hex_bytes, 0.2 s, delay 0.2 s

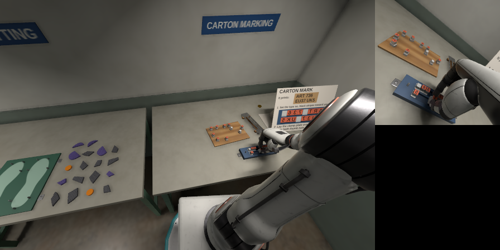R 437 663 422, 1 100 4, -11 -4 99, 0, tips 21 50 176, 23 79 178, 9 64 89, -14 61 80, -31 59 73. Base. Camera 729, 0 74 67, 100 0 0

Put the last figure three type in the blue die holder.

7FB80A829800800800FFF800800800800800800800800800800800800800800800800800800
